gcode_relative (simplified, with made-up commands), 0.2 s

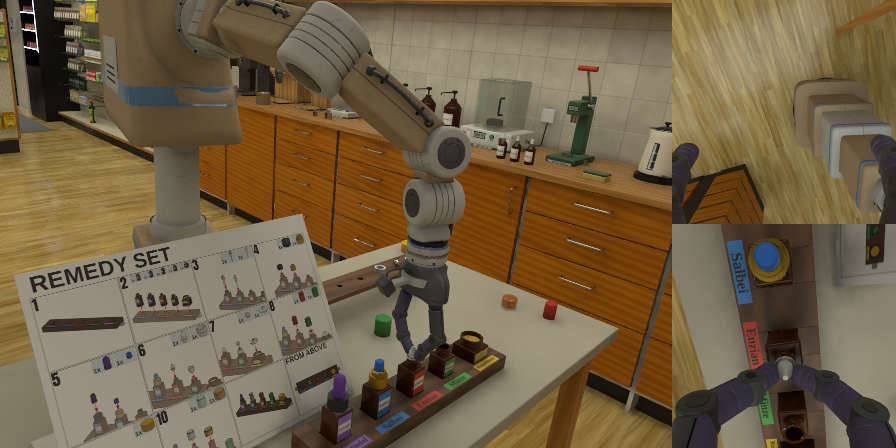R 213 -644 99, 0 0 -100, -10 100 0, 6, tips 0 -11 146, 0 12 146. L 345 322 418, 0 0 -100, 0 -100 0, 126, tips 0 75 146, 0 -74 147. Base. Camera -261 -1216 547, 46 82 -33, 88 -47 6

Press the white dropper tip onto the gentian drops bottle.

T1 G91 G1 X0.1 Y0.1 Z1.0 A0.0 B0.0 C0.0 S7.9
T1 M100 (thumb) 0.0 -8.3 2.6
T1 M100 (index) 0.0 11.2 3.6
